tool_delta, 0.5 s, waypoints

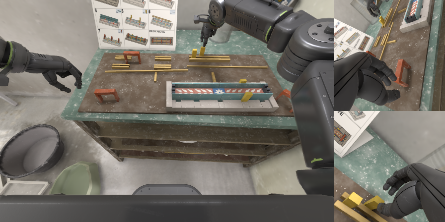R 170 351 614, 0 100 0, 4 0 100, 23, tips 13 21 105, 20 57 105, 5 57 105, -8 34 56, -18 32 50. L -279 302 288, 0 100 0, -71 0 -70, 15, tips 12 -25 105, 20 -53 106, 5 -53 105, -9 -34 55, -18 -33 50. Base. Head 0 56. Camera 1183, 0 83 56, 100 0 0

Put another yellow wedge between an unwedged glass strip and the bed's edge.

R499499524500500500501t500500501i500500500r500500500l500500499 L500500500t500500500i500500500m500499500r500500500l500500500 B500500500
